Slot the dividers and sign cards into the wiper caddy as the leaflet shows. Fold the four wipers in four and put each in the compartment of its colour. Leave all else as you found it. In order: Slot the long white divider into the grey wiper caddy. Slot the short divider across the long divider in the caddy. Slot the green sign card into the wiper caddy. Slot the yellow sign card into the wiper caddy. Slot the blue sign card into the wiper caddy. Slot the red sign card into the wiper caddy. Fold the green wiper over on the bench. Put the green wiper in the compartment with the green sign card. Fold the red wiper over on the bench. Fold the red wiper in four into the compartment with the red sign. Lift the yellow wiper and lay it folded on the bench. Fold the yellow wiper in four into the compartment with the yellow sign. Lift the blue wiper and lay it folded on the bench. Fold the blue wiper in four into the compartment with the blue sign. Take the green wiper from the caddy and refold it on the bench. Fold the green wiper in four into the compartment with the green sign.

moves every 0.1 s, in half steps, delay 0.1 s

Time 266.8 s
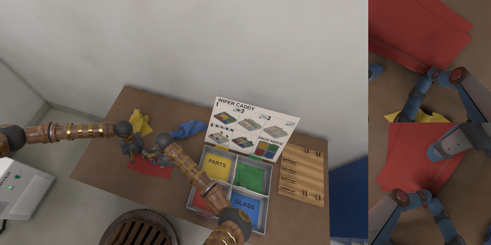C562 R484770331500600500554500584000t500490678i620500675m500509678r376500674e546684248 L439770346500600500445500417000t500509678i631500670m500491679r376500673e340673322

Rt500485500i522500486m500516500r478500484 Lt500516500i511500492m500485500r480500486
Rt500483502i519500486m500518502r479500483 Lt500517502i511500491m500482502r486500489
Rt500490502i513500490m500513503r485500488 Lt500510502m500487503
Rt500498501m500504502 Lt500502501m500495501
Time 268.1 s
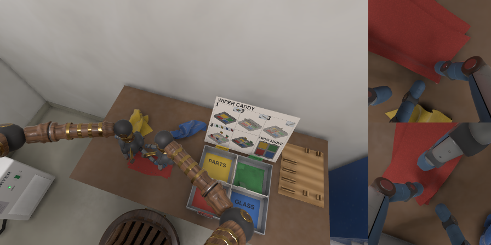C562 R484763330500600500553500585036t500472679i645500658m500528679r354500657e549682249 L439768346500600501445500417030t500525679i646500658m500475679r356500659e339672323

R501450485500482500500e523478509 L497462497
R500460484500474500500 L485460499
R500468484498470500500 L474462502
R498472484498468500500 L464470504
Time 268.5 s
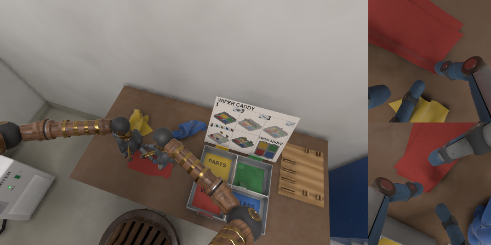C562 R484753328500600501539500592036t500472679i645500658m500528679r354500657e554677250 L436760346500600501445501417030t500525679i646500658m500475679r356500659e335669323

R494474485500468500500 L454480507
R488478484500468500500i499498501 L449486512498498500500i500499500e460482497
R484484483500464500500i498496502 L446488515i498498502e462480497
R482490486499462502500i499495502 L448486516i497496503
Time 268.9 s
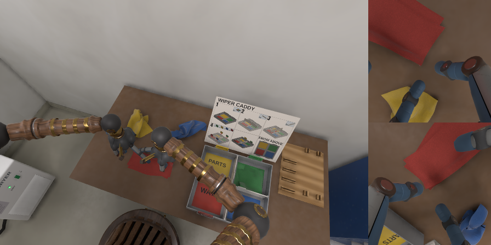C562 R483748326501600500519500598036t500472679i645507658m500528679r354500657e557673253 L427755347501600501443501418030t500525679i649503655m500475679r356500659e325665322

R485494487500460502500i499492502 L449486518
R487498487500456502500i499487502e513472522 L447488521i495495505
R486498485500452502500i498483502 L446486523i493494507
R482498486500448502500i501481501 L446486523i491493508
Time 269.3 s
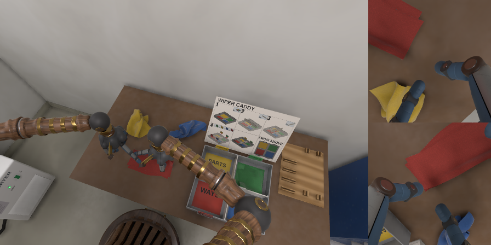C562 R481746326501600499500501600036t500472679i643515659m500528679r354500657e558668257 L416753348501600502440502420030t500525679i652507651m500475679r356500659e316661319

R477500489500450502500i504482497 L449486518i492489507
R483498498502458500500i504498497 L450488508i499498501
R481498498502462501500i502503498 L452486505i502501499e467480489
R481498498500466502500 L452486505i503503498e469478491
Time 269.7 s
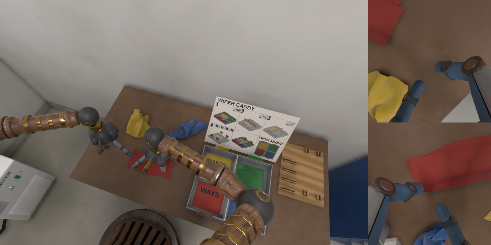C562 R476746324500600500468500595036t500472679i646496658m500528679r354500657e559664262 L405750351501600500444501417030t500525679i644498659m500475679r356500659e307657315

R484500500500468500500i501503499 L452486505e468480487
R482500500500468500500i504501496 L452486507e468480485
R484498500500468500500 L454486507e470480485
R483498498500470500500i504500496 L452486507e472482484
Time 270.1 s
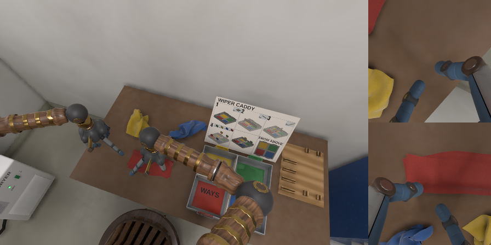C562 R472746325500600500445500583036t500472679i643500660m500528679r354500657e557660268 L394747353500600500445500417030t500525679i646500657m500475679r356500659e299653310

R483498498500470502500 L452486505e472480484
R484498500500468502500 L454486505e472478486
R484498500500468500500 L452486507
R483500498500470500500 L452486507
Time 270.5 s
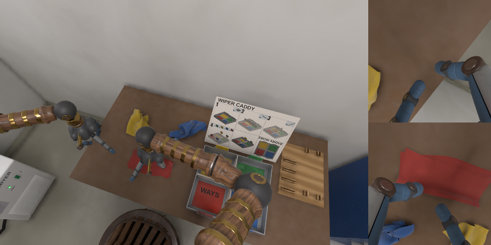C562 R468746325500600500426500567036t500472679i643500660m500528679r354500657e556657273 L383744355500600500445500417030t500525679i646500657m500475679r356500659e292648306

R483500498500470500500 L454486505
R484498500500470500500 L458486504
R483498498500470500500e490480527 L464488504
R485498497500472502500 L472490502
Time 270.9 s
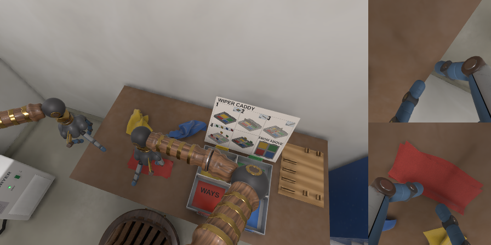C562 R464746325500600500412500548036t500472679i643500660m500528679r354500657e553653278 L372742357500600500445500416030t500525679i646500657m500475679r356500659e286644301

R487498499500476502500 L478492501
R493500497500484500500 L486494501
R495498497500490500500 L494496499
L498496499
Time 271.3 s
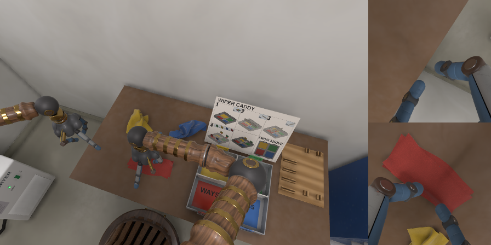C562 R461746325500600500406500533036t500472679i643500660m500528679r354500657e552651281 L368740358500600500445500416030t500525679i646500657m500475679r356500659e285643299

hold
R501500498
hold
hold
hold
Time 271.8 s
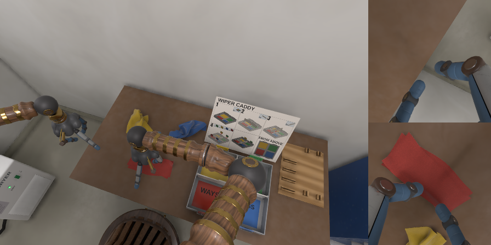C562 R461746325500600500405500532036t500472679i643500660m500528679r354500657e552651281 L367740358500600500445500416030t500525679i646500657m500475679r356500659e285643299

L503498495
hold
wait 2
R500504498t500501500m500499500
R500512498
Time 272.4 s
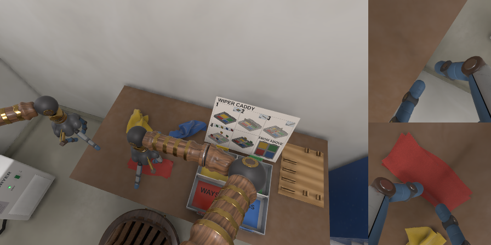C562 R461747325500600500405500532036t500472679i643500660m500528679r354500657e552652281 L368740357500600500445500416030t500525679i646500657m500475679r356500659e285643299

R498524500
R495534503
R493542506502500500500
R493546506
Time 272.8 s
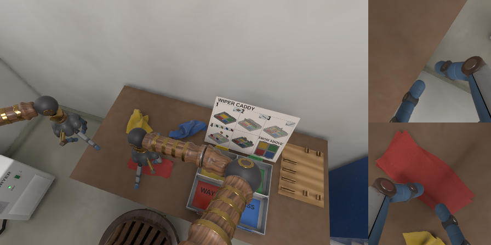C562 R460754327500600500405500532035t500473679i643500660m500527679r354500657e549655281 L368740357500600500445500416030t500525679i646500657m500475679r356500659e285643299

R493550504e478518503
R495550503
R498546500 L501498498
R500538498
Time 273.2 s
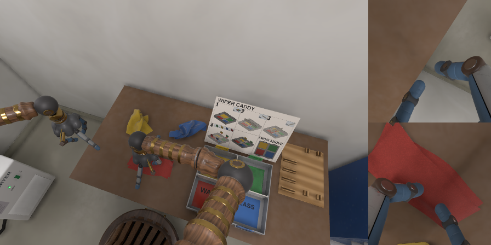C562 R458766328500600500405500532034t500473679i643500660m500527679r354500657e544660281 L368740357500600500445500416030t500525679i646500657m500475679r356500659e285643299

R501526498
R501514498
R501506498
hold
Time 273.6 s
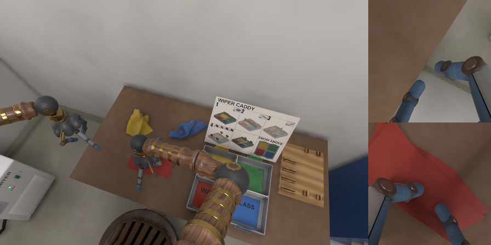C562 R458770328500600500405500532034t500473679i643500660m500527679r354500657e543662280 L368740357500600500445500416030t500525679i646500657m500475679r356500659e285643299

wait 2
R501502498
R501504498
R501506496
R501506496
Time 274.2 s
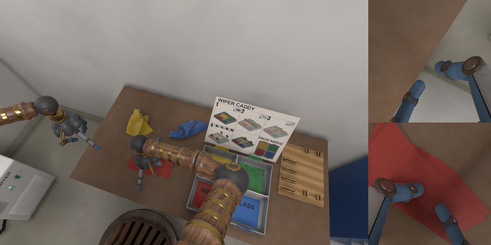C562 R458771328500600500405500532034t500473679i643500660m500527679r354500657e543662280 L368740357500600500445500416030t500525679i646500657m500475679r356500659e285643299

R500508498
R500506498
R501506498
hold
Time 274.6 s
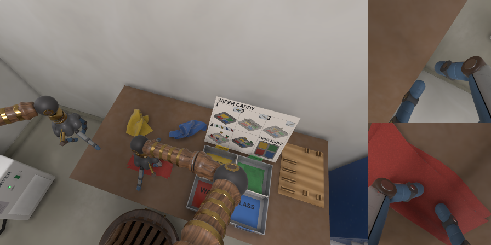C562 R458772328500600500405500532034t500473679i643500660m500527679r354500657e542663279 L368740357500600500445500416030t500525679i646500657m500475679r356500659e285643299

R501504498
hold
hold
R505504497t500505500i503500497m500495500
R507504496
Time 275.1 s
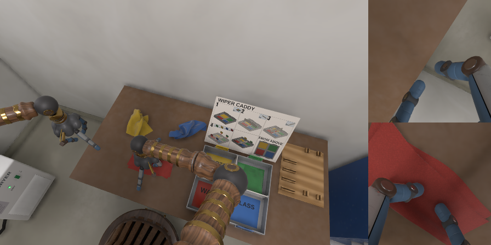C562 R458772328500600500405500532033t500474679i643500660m500527679r354500657e542663279 L368740357500600500445500416030t500525679i646500657m500475679r356500659e285643300

R509504494t500504500m500495500
R509504494t500504500m500495500
R507504496t500504500m500495500
R507504496t500503501
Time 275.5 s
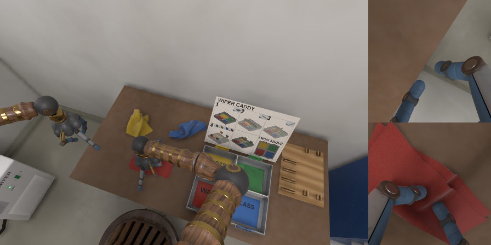C562 R459773327500600500405500532019t500481678i642500661m500520678r354500657e543663279 L368740357500600500445500416030t500525679i646500657m500475679r356500659e285643300

R509504494t500503501m500496501
R509504494t500503501m500496501
R509504494t500503501m500496501
R509504494t500504501m500495500
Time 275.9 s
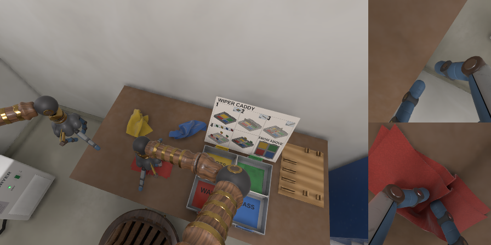C562 R460772327500600500405500532008t500487678i642500661m500514679r354500657e545663278 L368740357500600500445500416030t500525679i646500657m500475679r356500659e285643299

R509504496t500504501m500495500
R509506496t500505500m500500499
Rt500505500
Rt500501499m500496498
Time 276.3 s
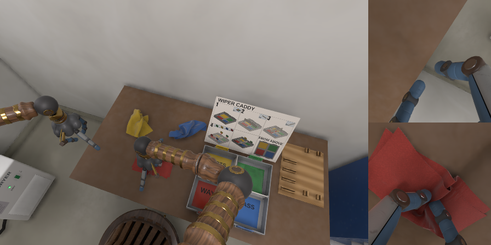C562 R462772326500600500405500532002t500492679i642500661m500513679r354500657e545663277 L368740357500600500445500416030t500525679i646500657m500475679r356500659e285643300

Rt500510493i501500499m500480489r503500503
Rt500520485i498500502m500465477r506500506
Rt500528479i494500505m500457466r507500506
Ri493500506r509500508
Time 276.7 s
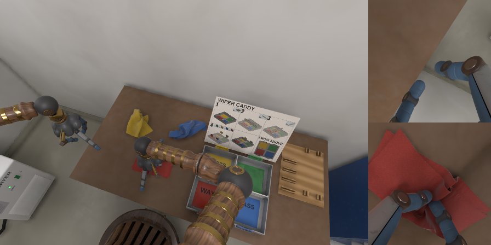C562 R462772326500600500405500532000t500492678i640500663m500511678r358500661e545663277 L368740357500600500445500416030t500525679i646500657m500475679r356500659e285643300

Rt500528479i492500506m500459467r509500507
Ri494500505r507500505
R503502495i495500503r506500504
R503500495r503500502e499494506
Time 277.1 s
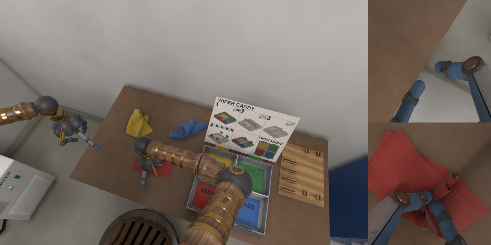C562 R462772326500600500405500532000t500492678i632500669m500510678r368500669e546663277 L368740357500600500445500416030t500525679i646500657m500475679r356500659e285643300

R501496498r504500502
R500490498r504500502
R500484498i505500497r504500502
R501480498r505500503
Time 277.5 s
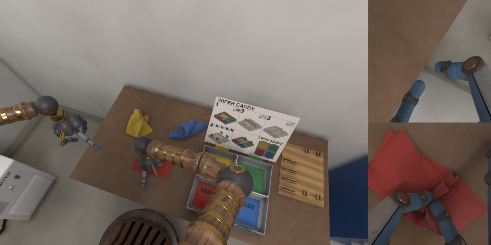C562 R462771326500600500405500532000t500492678i624500674m501510678r373500672e546662278 L368740358500600500445500416030t500525679i646500657m500475679r356500659e285643299

R501478496r506500503
R501480498
R502480500
R501480498r503500501
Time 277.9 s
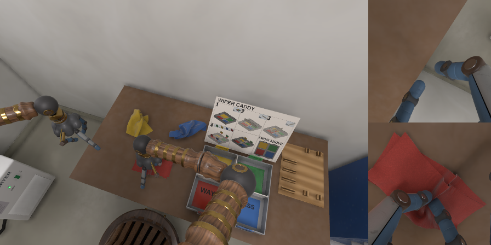C562 R462767326500600500405500532000t500492678i629500671m501510678r380500675e548659278 L368740357500600500445500416030t500525679i646500657m500475679r356500659e285643299

R501482498r503500501
R501486498r503500501
R501490498r502500501
R501492498
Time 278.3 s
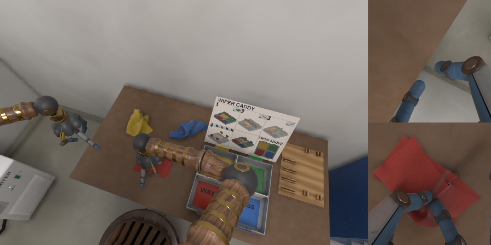C562 R462763326500600500405500532000t500492678i629500671m501510678r384500677e548658279 L368740357500600500445500416030t500525679i646500657m500475679r356500659e285643299

hold
hold
hold
R501494498
R501488498
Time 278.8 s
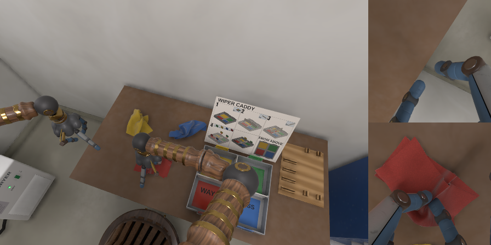C562 R462762326500600500405500532000t500492678i629500671m501510678r384500677e549658279 L368740357500600500445500416030t500525679i646500657m500475679r356500659e285643299

R501476498
R501466498
R501456498e509478510
R501452498e511474512
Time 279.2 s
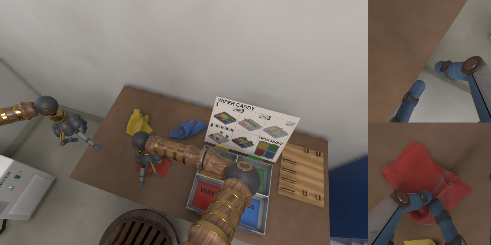C562 R462757326500600500405500532000t500492678i629500671m501510678r384500677e551655279 L368740357500600500445500416030t500525679i646500657m500475679r356500659e285643299

R503450495
R506452492
R510458491498504500500
R514464491500510500500
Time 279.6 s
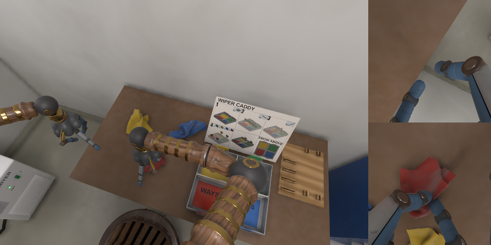C562 R463746326500600500405500532000t500492678i629500671m501510678r384500677e554650280 L368740357500600500445500416030t500525679i646500657m500475679r356500659e285643299

R516472488500516500500
R515476486498520500500
R517478486500522500500
R519478485500524500500
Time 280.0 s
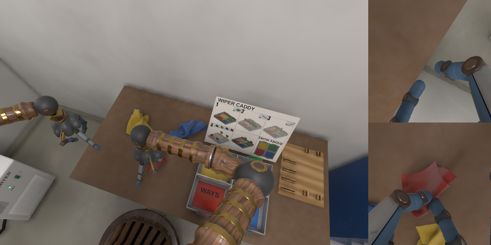C562 R466740324500600500410500544000t500492678i629500671m501510678r384500677e558650276 L368740357500600500445500416030t500525679i646500657m500475679r356500659e285643299

R523478484500524500500
R523478484500522500500e519494483
R523478482500522500500
R523476482498522500500
